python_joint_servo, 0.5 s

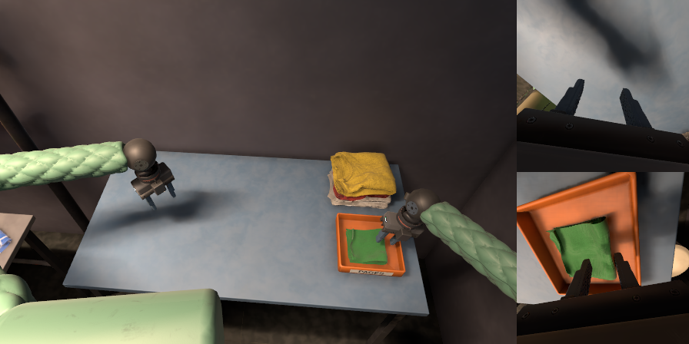R joints 77 63 -93 105 91 -70 28, 716 -352 62, -4 22 -97, 22 -95 -23, 37. L joints 90 73 -100 127 86 -77 -68, 592 346 163, 2 -9 -100, 84 -54 6, 59. Torso joints 683. Base. Camera 58 -144 1097, 60 20 -77, 30 -95 -1
right.servo_j([1.344, 1.099, -1.632, 1.840, 1.597, -1.224, 0.480])
right.gripper.move(0.037)
left.servo_j([1.575, 1.268, -1.749, 2.222, 1.497, -1.344, -1.192])
left.gripper.move(0.059)
torso.move(0.683)
base.move(0.000, 0.000, 0.000)

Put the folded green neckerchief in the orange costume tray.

right.servo_j([1.376, 1.105, -1.621, 1.870, 1.575, -1.280, 0.518])
right.gripper.move(0.041)
